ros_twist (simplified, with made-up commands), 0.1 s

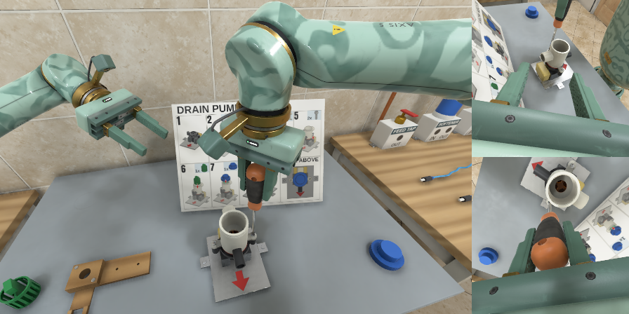R 433 8 230, 0 0 -100, 42 91 -1, 33. L 503 224 262, -23 -85 -47, -97 26 0, 54. Base. Head 8 39. Camera 193 12 487, 77 10 -63, 13 -99 0

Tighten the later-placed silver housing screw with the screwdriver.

right_twist: {linear: {x: 0.010, y: 0.002, z: 0.000}, angular: {x: -0.02, y: 0.00, z: -2.09}}
right_gripper: {position: 0.023}
left_twist: {linear: {x: 0.000, y: 0.000, z: 0.000}, angular: {x: 0.00, y: 0.00, z: 0.00}}
left_gripper: {position: 0.054}
cmd_vel: {linear: {x: 0.000, y: 0.000}, angular: {z: 0.00}}
head: {pan: 0.00, tilt: 0.00}
